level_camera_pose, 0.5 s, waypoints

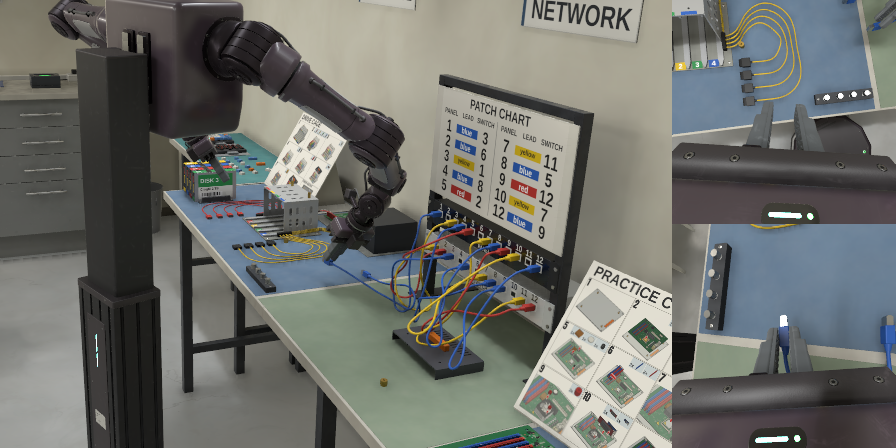R 20 721 1920, -48 82 33, 80 24 55, 11. L -277 566 2082, 54 83 11, 23 -2 -97, 23. Base. Camera 805, 1 31 95, 100 -4 0
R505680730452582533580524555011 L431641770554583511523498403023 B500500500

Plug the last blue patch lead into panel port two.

R500669728458584535574509567000 L447649763567574490489496401023
